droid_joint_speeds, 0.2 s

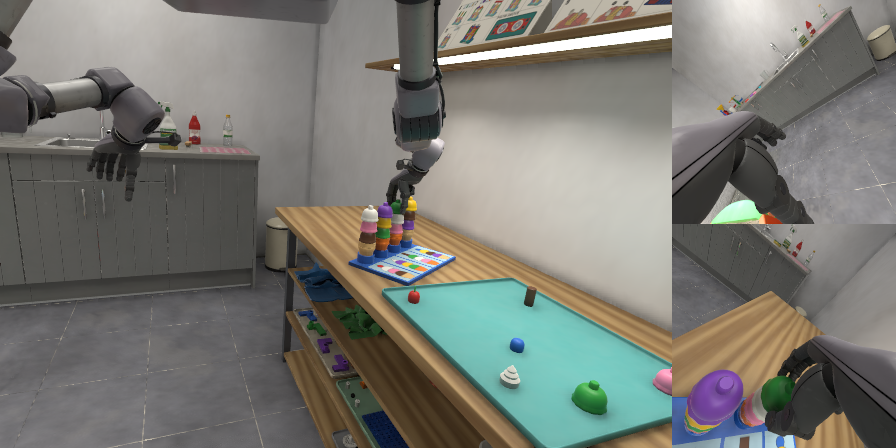R joints 30 14 54 34 -53 -36, 616 -368 934, 0 0 -100, 94 34 0, 44, tips 15 15 124, 23 75 125, 5 75 125, -12 41 60, -27 38 54. L joints -30 23 132 157 76 -125, 312 333 1008, 9 21 -97, -76 -61 -21, 96, tips 15 12 123, 26 -105 124, 5 -106 125, -16 -106 122, -40 -102 103. Torso joints 662. Base. Camera -623 -117 1211, 96 -5 -27, -3 -100 8

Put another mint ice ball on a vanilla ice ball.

[-0.06, 0.02, 0.25, -0.05, -0.16, 0.13, 0.51, 0.000, -0.012, 0.000, 0.000, 0.011, 0.000, 0.000, 0.011, 0.000, 0.000, 0.000, 0.000, 0.000, 0.000, 0.000, 0.00, 0.00, 0.00, 0.00, 0.00, 0.00, 0.00, 0.000, 0.000, 0.000, 0.000, 0.000, 0.000, 0.000, 0.000, 0.000, 0.000, 0.000, 0.000, 0.000, 0.000, 0.000, 0.000, 0.000, 0.000, 0.00]
